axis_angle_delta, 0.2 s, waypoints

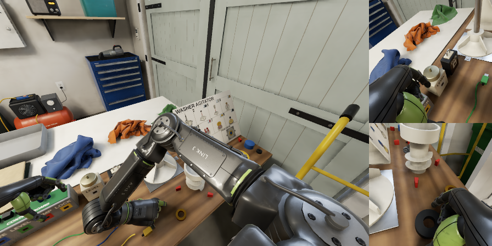R 382 -113 815, 37 -28 -89, -61 -79 0, 58, tips 15 -3 125, 15 97 125, 6 43 74, -10 40 66, -21 39 60. L 502 139 956, -19 -26 -95, -79 61 -1, 47, tips 15 -4 124, 15 -88 126, 6 -43 74, -10 -40 66, -21 -39 60. Base. Head -37 35. Camera 93 -51 1401, 65 -49 -58, -60 -80 0

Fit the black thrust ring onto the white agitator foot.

right position: -0.1 0.0 -0.3; gripper: 5.9; thumb: 0.0 0.0 0.0; index: 0.0 0.0 0.0; middle: 0.0 0.0 0.0; ring: 0.0 0.1 0.0; little: 0.0 0.0 0.0
left thumb: 0.0 0.0 -0.1; index: 0.0 0.0 0.0; middle: 0.0 0.0 0.0; ring: 0.0 0.0 0.0; little: 0.1 0.0 0.0
base: 0.0 0.0 0.0
